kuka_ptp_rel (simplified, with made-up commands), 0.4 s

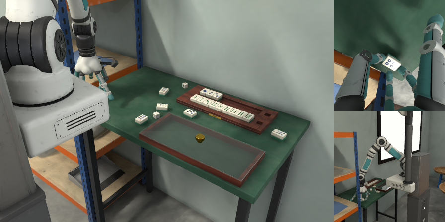R joints -44 40 114 0 26 -120, 399 329 32, 0 0 -100, -96 27 0, 40, tips 0 -28 146, 109 -35 133, 16 23 147, -16 22 146, -106 -35 135. Torso joints 697. Base. Camera -209 -632 612, 63 58 -52, 68 -73 1

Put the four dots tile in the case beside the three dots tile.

PTP_REL {A1 8.54, A2 -6.11, A3 2.45, A4 -1.40, A5 2.59, A6 24.17}
GRIP(37.4)
SET_index({index_x -0.9, index_y 0.4, index_z 0.8})
